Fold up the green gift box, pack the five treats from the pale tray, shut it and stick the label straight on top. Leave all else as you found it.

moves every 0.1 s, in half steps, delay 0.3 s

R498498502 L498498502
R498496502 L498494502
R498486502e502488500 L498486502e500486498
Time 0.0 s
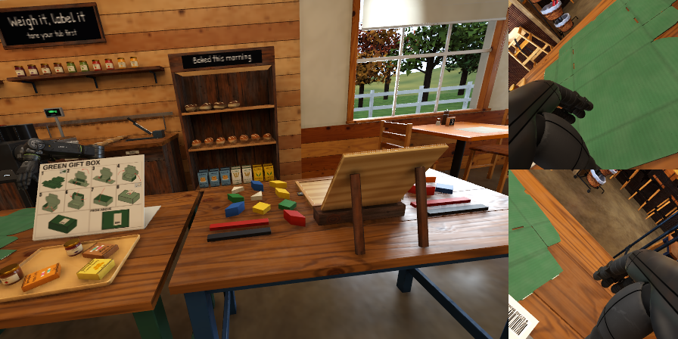C518 R119555436500600500515500401081t513490603i518589604m503590605r489590602l476588586e044506488 L211578499500600500485500599081t513510603i518411604m503410605r489410602l476412586e239561586

R498472502e500474500 L498472502e500472498
R498456502e500458500 L498456502e500456498
R496442502e500450500 L498442502e502448496
R496436502e500446500 L498436502e502444494
R498436502e500444500 L498436500e502442494
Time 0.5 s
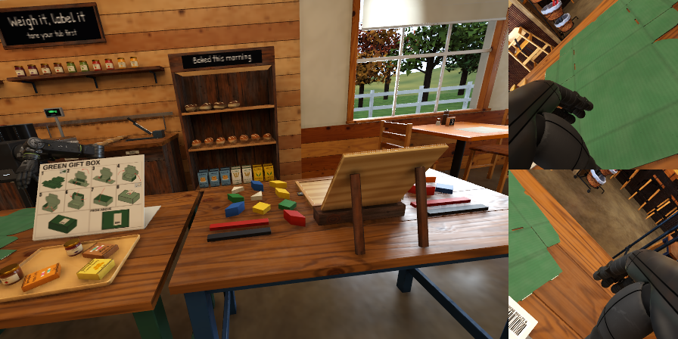C518 R119553436500600500515500401081t513490603i518589604m503590605r489590602l476588586e044505488 L211576499500600500485500599081t513510603i518411604m503410605r489410602l476412586e239559586

R498440502e502444500 L498440500e502442498
R498444502e502446500 L498442502e500442498
R498448502e502448500 L498446502e500446500
R498448502e500450498 L496446502e500448498
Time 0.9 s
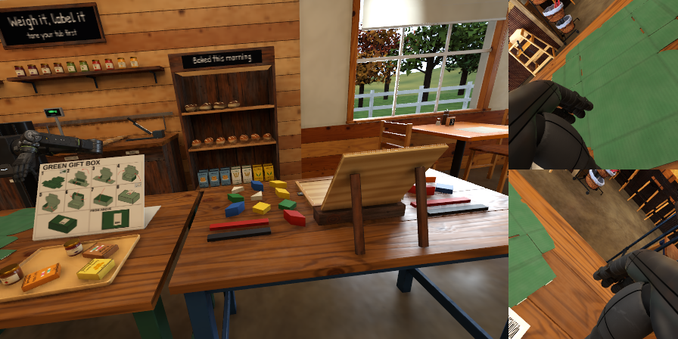C518 R119543436500600500515500401081t513490603i518589604m503590605r489590602l476588586e044496488 L211567499500600500485500599081t513510603i518411604m503410605r489410602l476412586e239550585

R498446502e500448498 L496446502e500446498
R496442500e500446498 L498442502e500444498
R496444500e500444500 L498444502e500442500
R496444502e500446500 L498444502e500444500
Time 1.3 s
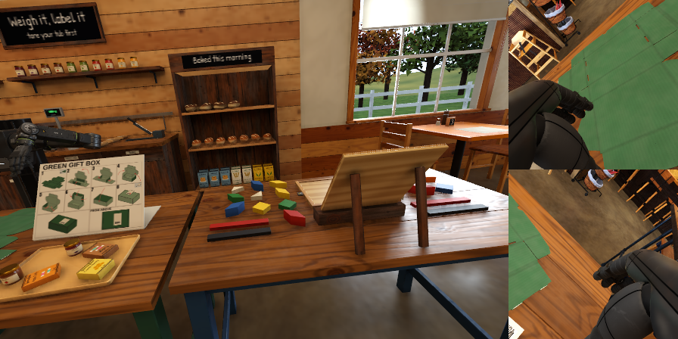C518 R119534436500600500515500401081t513490603i518589604m503590605r489590602l476588586e044487488 L211558499500600500485500599081t513510603i518411604m503410605r489410602l476412586e239541585

R498446502e502446500 L498446502e500444498
R498446502e502448500 L498446502e500446498
R498448502e502450498 L498448502e500448500
R498458502e500452496 L498456502e498450502
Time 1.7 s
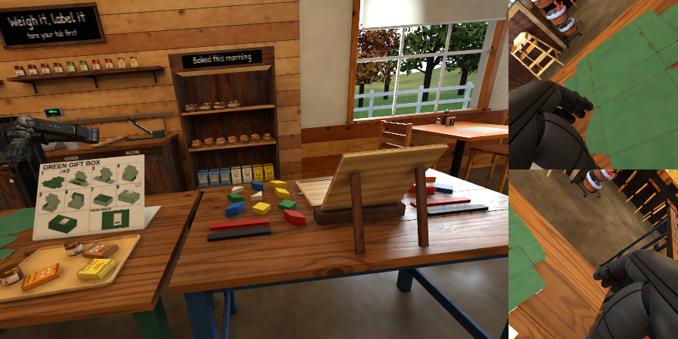C518 R119525436500600500515500401081t513490603i518589604m503590605r489590602l476588586e044478488 L211548499500600500485500599081t513510603i518411604m503410605r489410602l476412586e239532585

R498470502e500464496 L496470502e498460504
hold
hold
hold
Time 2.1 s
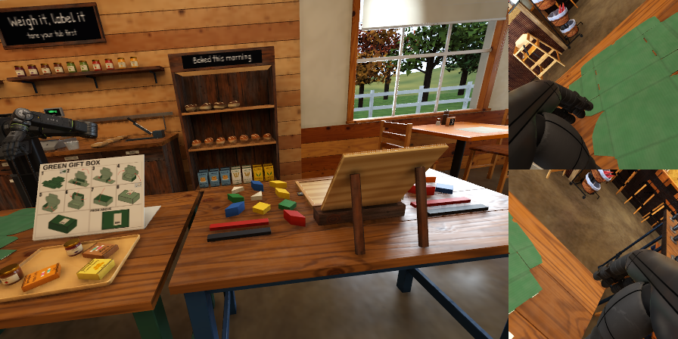C518 R119517436500600500515500401081t513490603i518589604m503590605r489590602l476588586e044469488 L212540499500600500485500599081t513510603i518411604m503410605r489410602l476412586e239523586

hold
R496498502
L502498500498498500500
L506502496498496502500e500508498
L511506489496492504500e500518498
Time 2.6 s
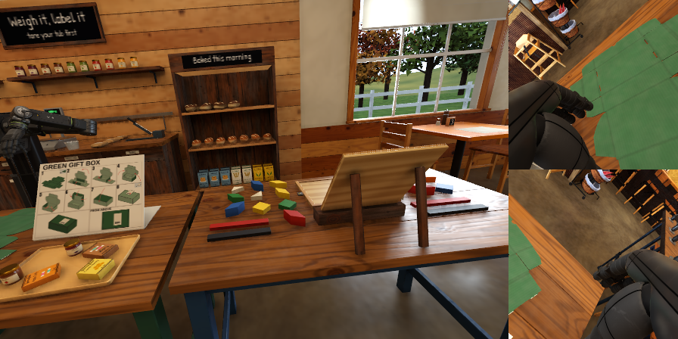C518 R119515436500600500515500401081t513490603i518589604m503590605r489590602l476588586e044467487 L211539499500600500485500599081t513510603i518411604m503410605r489410602l476412586e239521586

R498498502 L517512483494490508500e498528498
L523518477491488511500e494536496
L524524469489486513500e491548490
L524530461489484515500e491558482
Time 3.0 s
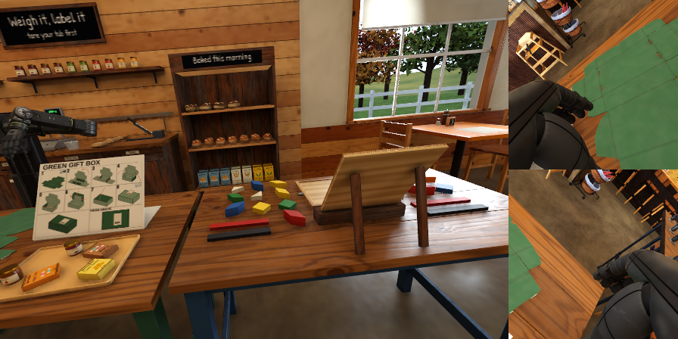C518 R119515436500600500515500401081t513490603i518589604m503590605r489590602l476588586e044467488 L213539498498600499482501598081t513510603i518411604m503410605r489410602l476412586e239522586

L517536451487486515500e488564471
L509542439487488517500e486570459
L494546426487490517500e485572447
L477548413485494515500e480572427
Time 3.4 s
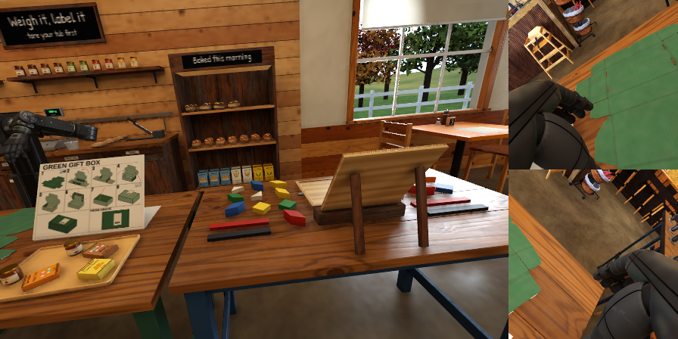C518 R119515436500600500515500401081t513490603i518589604m503590605r489590602l476588586e044467488 L217544492491599493474505596081t513510603i518411604m503410605r489410602l476412586e238529585

L461546402485500513500e480566417
L442540393484506509500e475560399
L424530386486510503500
L408520383486514499500e474534381
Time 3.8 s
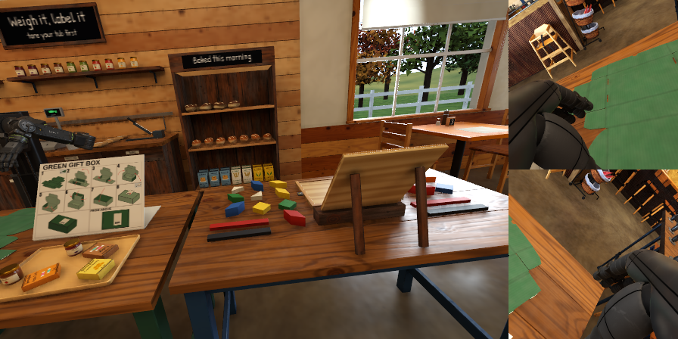C518 R119515436500600500515500401081t513490603i518589604m503590605r489590602l476588586e044467488 L216552479482597485468509594081t513510603i518411604m503410605r489410602l476412586e235540576

L396508385484518493500e474518379
L392498392483522487500e474502381
L393488402483522481500e474488387
L397482411483522479500e474476393
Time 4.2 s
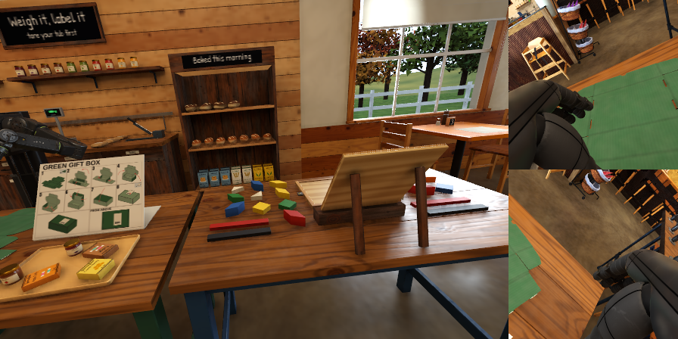C518 R119515436500600500515500401081t513490603i518589604m503590605r489590602l476588586e044467488 L204557460479596480474514595081t513510603i518411604m503410605r489410602l476412586e232549559

L404478423483520477500e475468403
L416476436485518477500e478464417
L431476450487516477500e480464431
L446480461487512479500e483468445
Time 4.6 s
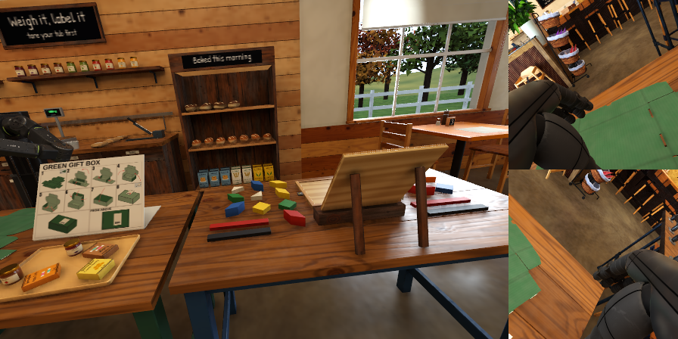C518 R119515436500600500515500401081t513490603i518589604m503590605r489590602l476588586e044467488 L188556443486596474488524596081t513510603i518411604m503410605r489410602l476412586e228548540

L460484472489510485500e488474461
L475488483493506490500e491484474
L488492493e495490486
hold
